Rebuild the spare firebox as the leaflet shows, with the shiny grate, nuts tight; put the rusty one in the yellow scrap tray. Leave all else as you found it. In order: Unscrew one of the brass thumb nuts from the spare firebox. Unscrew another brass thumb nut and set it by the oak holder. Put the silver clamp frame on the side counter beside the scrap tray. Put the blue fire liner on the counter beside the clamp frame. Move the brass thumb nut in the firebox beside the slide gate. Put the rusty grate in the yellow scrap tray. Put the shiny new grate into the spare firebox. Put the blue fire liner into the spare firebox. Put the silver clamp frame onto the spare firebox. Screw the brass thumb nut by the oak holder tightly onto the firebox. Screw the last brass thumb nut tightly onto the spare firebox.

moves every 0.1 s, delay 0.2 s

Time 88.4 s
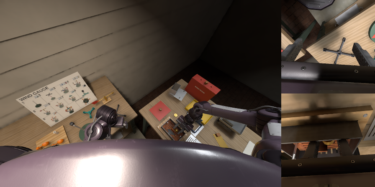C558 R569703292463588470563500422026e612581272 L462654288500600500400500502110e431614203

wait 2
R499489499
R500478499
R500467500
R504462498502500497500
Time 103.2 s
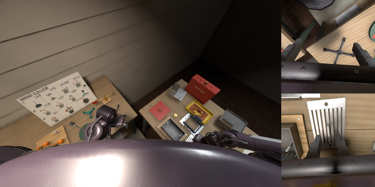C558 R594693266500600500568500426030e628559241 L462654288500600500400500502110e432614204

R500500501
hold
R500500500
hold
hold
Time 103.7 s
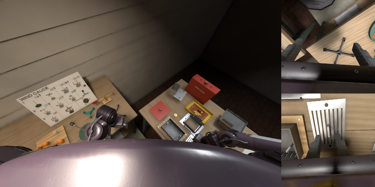C558 R594693267500600500568500427030e628559242 L462654288500600500400500502110e431614204

R498504499
R498510498
R499517498
R499522499e495517513
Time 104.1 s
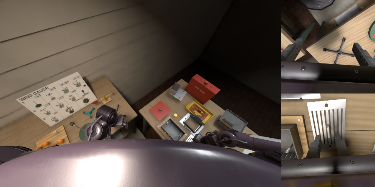C558 R594694267500600500568501427030e628561243 L462654288500600500400500502110e432614204

R499521499e495516512
R499516501
R499510498
R500505499
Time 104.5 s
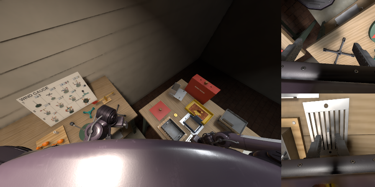C558 R594703266500600500568500427030e626568247 L462654288500600500400500502110e431614204

R499502499
hold
hold
hold
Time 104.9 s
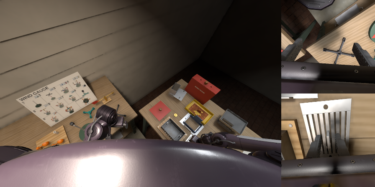C558 R594706266500600500568500427030e626569247 L462654288500600500400500502110e431614204

R499499499499500500470
hold
hold
hold
hold
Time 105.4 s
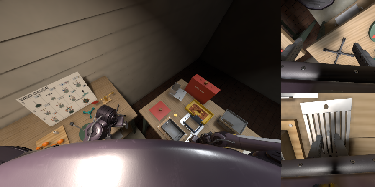C558 R594706266499600499568500427011e625569247 L462654288500600500400500502110e431614204

hold
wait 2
R499493499
R499485499500503499500
R500472499501513499500
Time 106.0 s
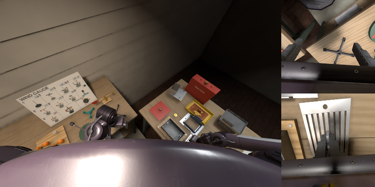C558 R594705266499600499568500427006e626569247 L462654288500600500400500502110e431614204

R499459500501523500500
R497449503500531500500
R494445508500535500500
R490448517500536500500
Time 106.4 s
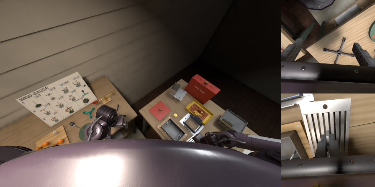C558 R593689267500600500541500409006e628557240 L462654288500600500400500502110e431614204

R485454527500537500500
R480467538499538500500
R476480546499538500500
R474493551500537500500
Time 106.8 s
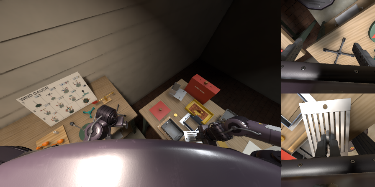C557 R588669279500600500486500401006e629551239 L462654288500600500400500502110e432614204

R474502550500536500500
R478512541500533500500e487529538
R483518529501528500500e486522531
R490517516501520499500
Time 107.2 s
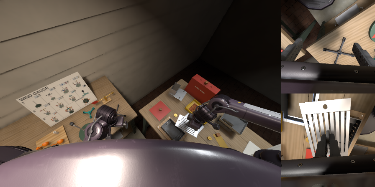C558 R578670299499600499437499422006e625565254 L462654288500600500400500502110e431614203

R496513505501512500500
R499506499500506500500
R499500498
hold
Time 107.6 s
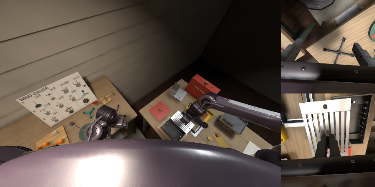C558 R575677304500600500422500437006e622570260 L462654287500600500400500502110e431614203

hold
R494499496
R487500490
R478503481
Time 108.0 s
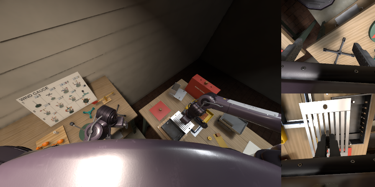C558 R574677303500600500422500437006e622570260 L462654288500600500400500502110e431614203

R471507476
R473511479
R480515485
R490517492
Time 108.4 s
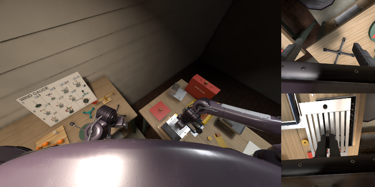C558 R564681295500600500422500437006e620575261 L462654288500600500400500502110e431614204

R497518497
R499518499
R499518499
R499517499
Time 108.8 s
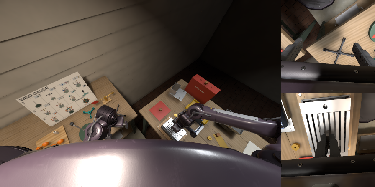C558 R562689293500600499422500437006e618579262 L462654288500600500400500502110e431614203

R499517498
R499516499
R499515499
R499511499
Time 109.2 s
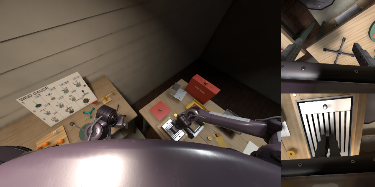C558 R562698293500600500422500437006e615583263 L462654288500600500400500502110e431614203

R500507499501500500500
R500502499
R499499499
hold
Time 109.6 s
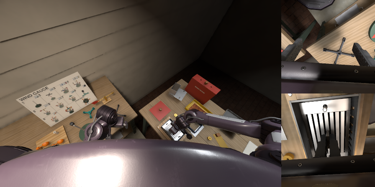C558 R562702293500600500422500437006e614585263 L462654288500600500400500502110e431614203

hold
R499500499500500500524
hold
hold
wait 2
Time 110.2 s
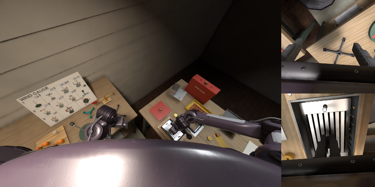C558 R562702293500600500422500437018e614585263 L462654288500600500400500502110e432614204

hold
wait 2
R499492499
R499484499
R500474500e507487501
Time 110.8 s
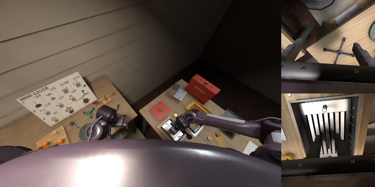C558 R562702293500600500422500437030e614585263 L462654288500600500400500502110e432614204

R501467500500500500496
R508470503
R519478507
R534486513
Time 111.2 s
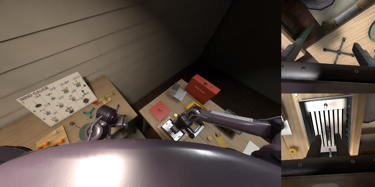C558 R562690293499600500422500437030e619578262 L462654288500600500400500502110e432614204

R546492517
R553496520
R555498521
R555498522
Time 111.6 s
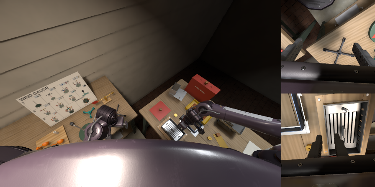C558 R579685300500600500422500437026e623570257 L462654288500600500400500502110e432614204

R554498521
R550499519
R542499516
R530499511
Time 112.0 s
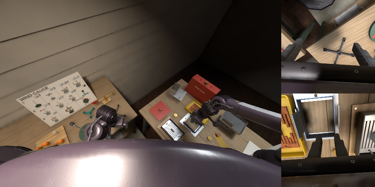C558 R603684310499600500422499437026e624567256 L462654288500600500400500502110e431614203

R517499506e499498505
R507499502
hold
hold
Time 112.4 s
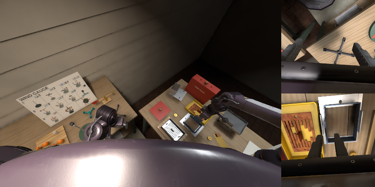C558 R615684314499600500422499437026e624567257 L462654288500600500400500502110e431614203

hold
hold
hold
R500503499
R500508499500500499500
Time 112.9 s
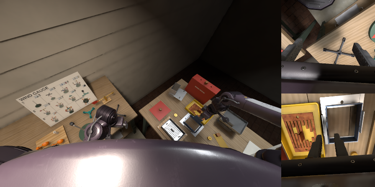C558 R615684314499600500422500437026e624567257 L462654288500600500400500502110e431614203

R499514499
R499519500
R499518499
R499514499
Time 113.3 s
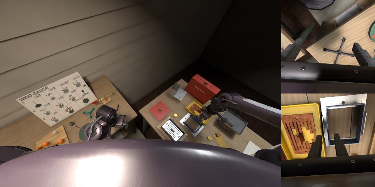C558 R615689314500600500422500437026e622570260 L462654288500600500400500502110e431614203

R499508499
R499504499
hold
R499500499
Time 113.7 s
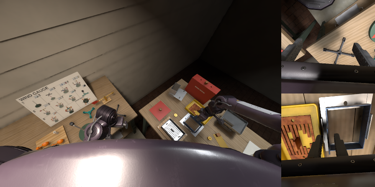C558 R615695314500600500422500437026e621573261 L462654288500600500400500502110e431614203

hold
R499499499
hold
hold
R499498498
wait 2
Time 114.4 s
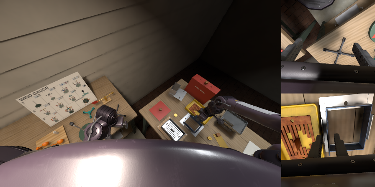C558 R615695314500600500422500437026e621573261 L462654288500600500400500502110e431614203

hold
R499499499500500500474
hold
hold
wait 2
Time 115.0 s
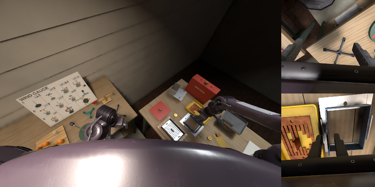C558 R615695314500600500422500437013e621573261 L462654288500600500400500502110e431614203

hold
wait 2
R499493499
R499485499
R498475499
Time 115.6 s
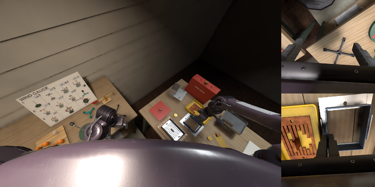C558 R615695314500600500422500437002e621573260 L462654288500600500400500502110e431614203

R495467498
R483466495
R469470490
R456476486
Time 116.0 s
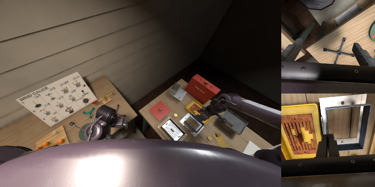C558 R614684314501600500422501437002e624566256 L461654287500600500400500502110e431614203

R448481484
R444487482
R444491482
R449493483e495507512
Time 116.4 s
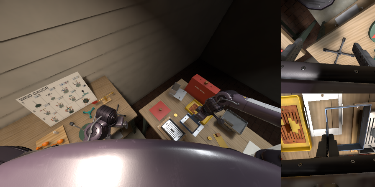C558 R594675308501600500422501437002e625564254 L462654288500600500400500502110e431614203

R456494486
R469495490
R481497493
R491498496
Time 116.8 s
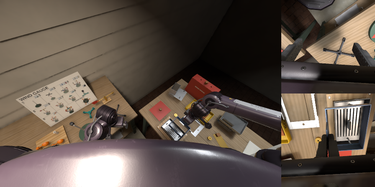C558 R574672301500600501422501437002e623568259 L462654288500600500400500502110e432614204

hold
hold
hold
R499498499
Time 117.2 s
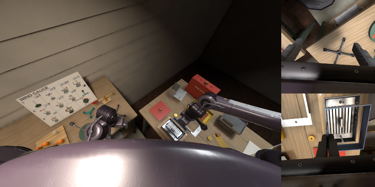C558 R571672300500600500422500437002e623568259 L462654288500600500400500502110e431614204

R499499499
R499506499
R499513499
R499517499
R499518499
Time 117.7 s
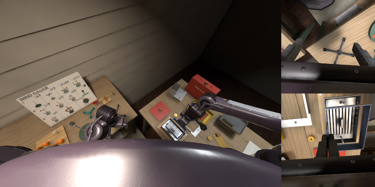C558 R571675300500600500422500437002e622570260 L462654288500600500400500502110e432614204

R499519498
R498519499
R498519499
R499517499
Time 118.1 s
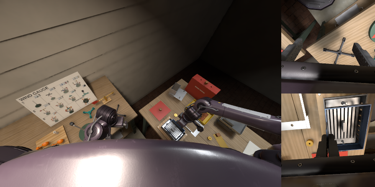C558 R571684300500600500422500437002e620574261 L462654288500600500400500502110e431614203

R499513499
R499508499
hold
R500499499
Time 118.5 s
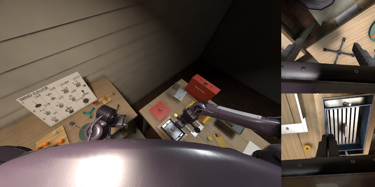C558 R571690300500600500422500437002e619577262 L462654288500600500400500502110e431614203

hold
hold
R499499499500500500524
hold
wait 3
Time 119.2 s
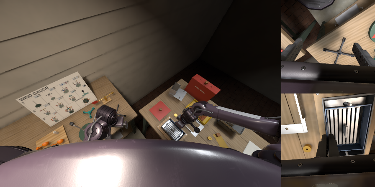C558 R571691300500600500422500437006e619577262 L462654288500600500400500502110e431614204

hold
hold
hold
R499494499
R499488499
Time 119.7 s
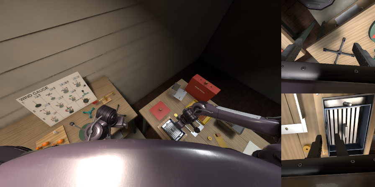C558 R571690300500600500422500437026e619577262 L462654288500600500400500502110e431614204

R499479500500500500497
R501473499
R511476497
R522483496
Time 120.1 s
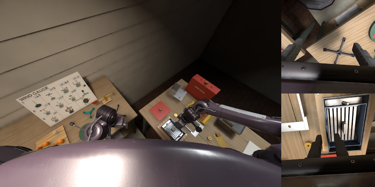C558 R571682300500600500422500437026e621573260 L462654288500600500400500502110e432614203

R533492495
R540501494
R537514494
R528525495
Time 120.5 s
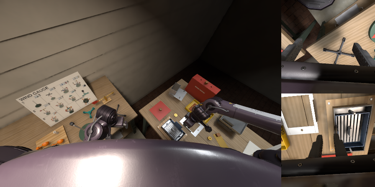C558 R585679299500600500422500437023e625566253 L462654288500600500400500502110e432614204

R517531497e496508507
R508532498e494513509
R503524500e495511507
R501515498e496509504
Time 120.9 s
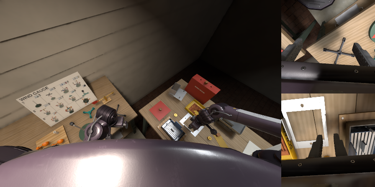C558 R594692298500600500422500437023e624569254 L462654288500600500400500502110e431614204

R500506499
hold
hold
hold
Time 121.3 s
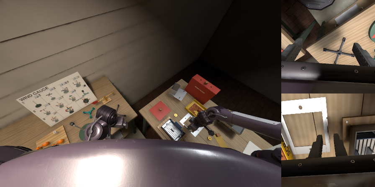C558 R594696297500600500422500437023e623571255 L462654288500600500400500502110e431614204

R499503500
R499509500
R499516499
R500520499
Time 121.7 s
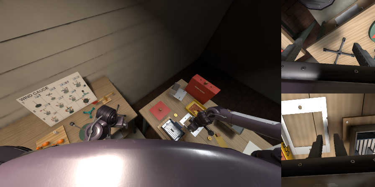C558 R594698297500600500422500437023e623573256 L462654288500600500400500502110e431614204

R500519499
R499514499
R499509499
R499505500
